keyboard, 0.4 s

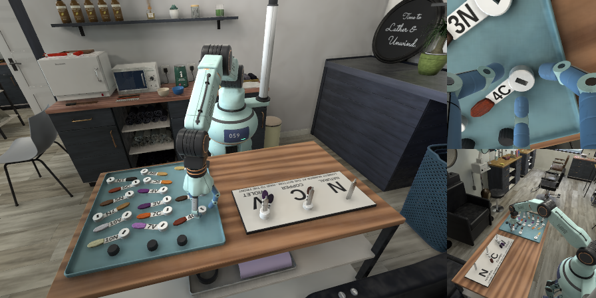R -92 540 496, 0 100 0, 74 0 -67, 44, tips 0 -30 146, 26 15 147, -26 15 146. Base. Camera 567, -2 53 85, 100 3 0

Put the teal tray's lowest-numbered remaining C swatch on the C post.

> f5 x1 thumb 0 3 0 index -2 -1 0 middle 2 -1 0
